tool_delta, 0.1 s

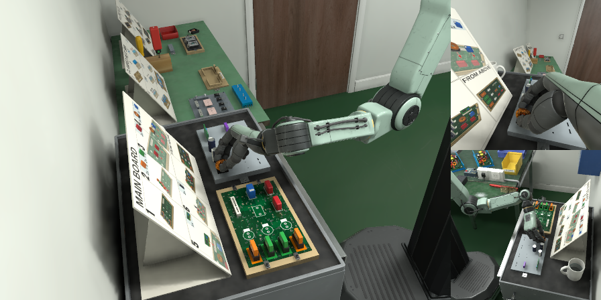R -60 678 822, -58 81 3, -15 -14 98, 12, tips 20 40 149, 31 71 150, 8 71 150, -14 48 80. Camera 710, -5 61 79, 100 8 0

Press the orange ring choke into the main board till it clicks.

R500500500500500500488t502517494i498493497m499493496r500500496
